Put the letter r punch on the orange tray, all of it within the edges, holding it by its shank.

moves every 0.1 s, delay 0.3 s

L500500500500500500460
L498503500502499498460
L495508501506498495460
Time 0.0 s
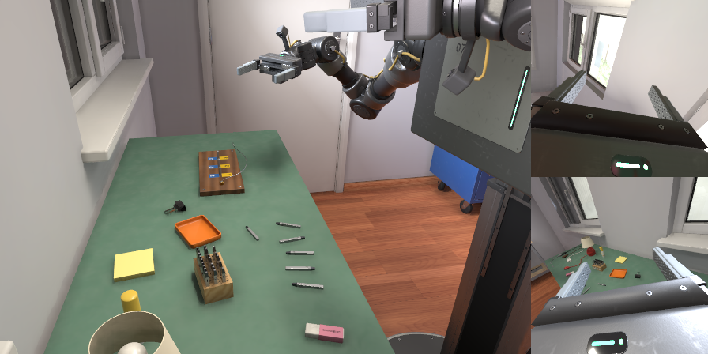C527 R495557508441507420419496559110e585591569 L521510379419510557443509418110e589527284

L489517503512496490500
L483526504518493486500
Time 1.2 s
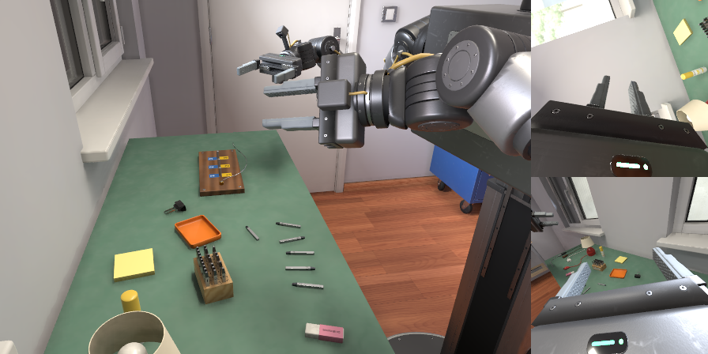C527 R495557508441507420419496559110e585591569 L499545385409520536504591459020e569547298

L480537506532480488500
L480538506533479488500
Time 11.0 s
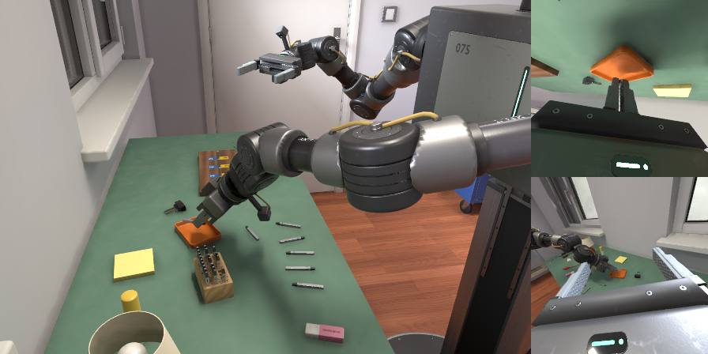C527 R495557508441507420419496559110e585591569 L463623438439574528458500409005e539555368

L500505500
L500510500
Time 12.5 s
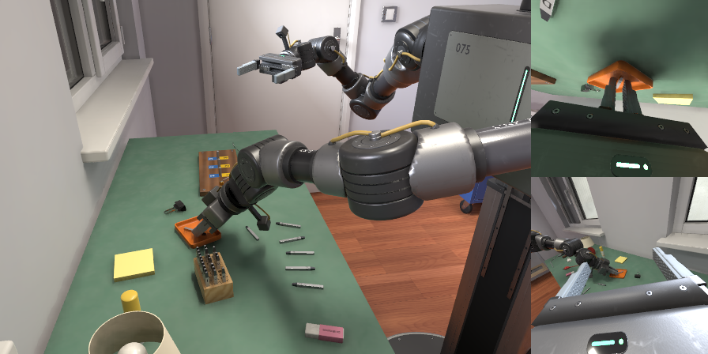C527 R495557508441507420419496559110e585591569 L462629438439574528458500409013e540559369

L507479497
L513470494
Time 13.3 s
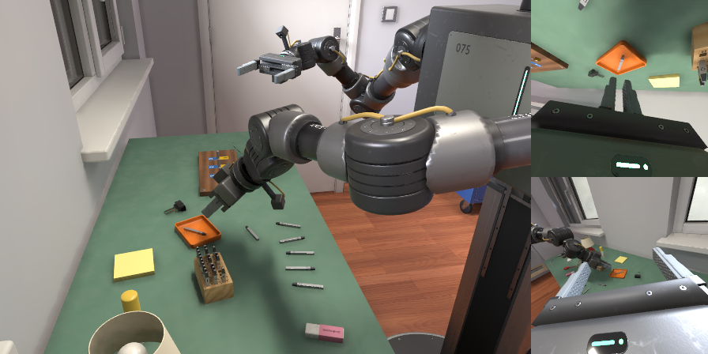C527 R495557508441507420419496559110e585591569 L471612434439574528458500409013e538550359

hold
hold
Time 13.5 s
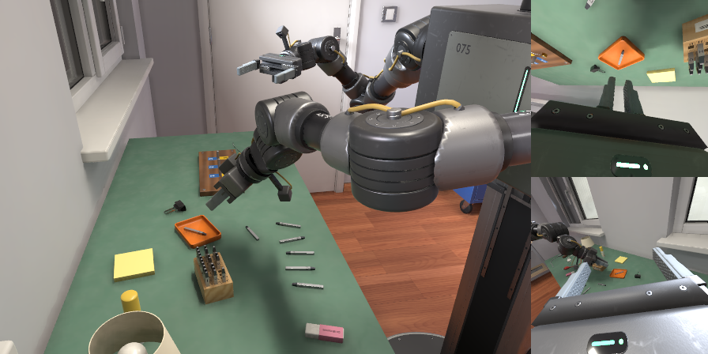C527 R495557508441507420419496559110e585591569 L473607433439574528458500409024e538547356

hold
hold
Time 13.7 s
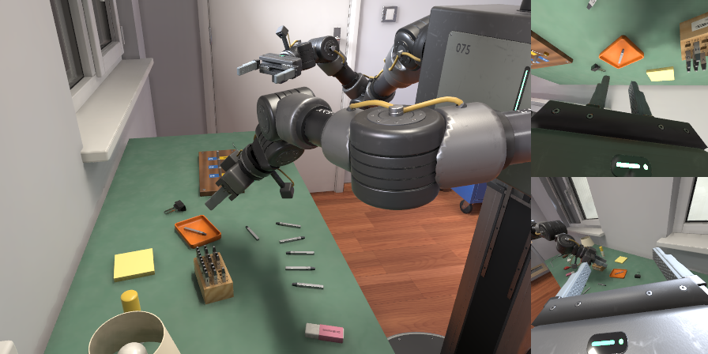C527 R495557508441507420419496559110e585591569 L474607432439574528458500409035e538546355

hold
hold
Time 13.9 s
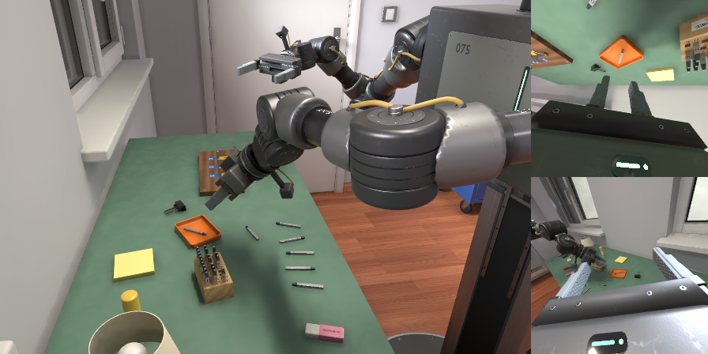C527 R495557508441507420419496559110e585591569 L474607432439574528458500409035e538546355

hold
hold
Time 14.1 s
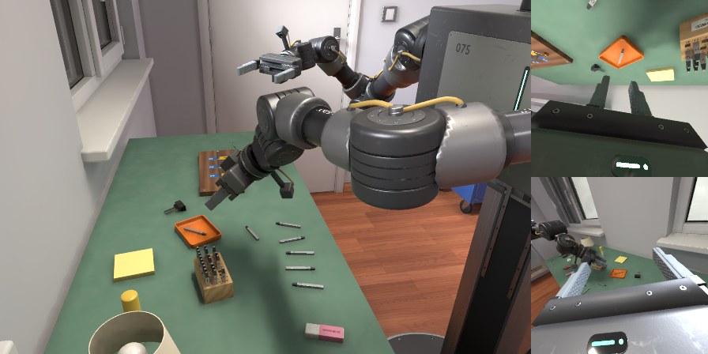C527 R495557508441507420419496559110e585591569 L474607432439574528458500409035e538546355

hold
hold
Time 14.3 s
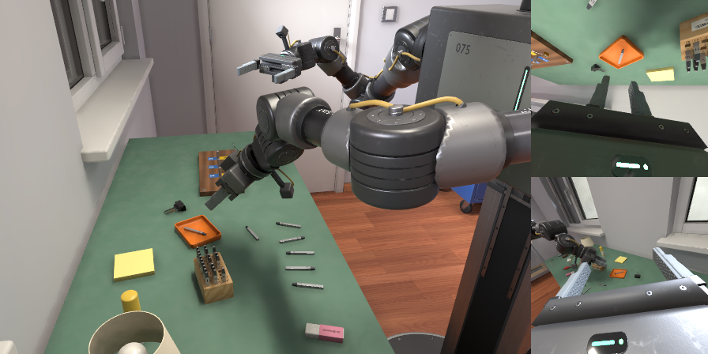C527 R495557508441507420419496559110e585591569 L474607432439574528458500409035e538546355

done
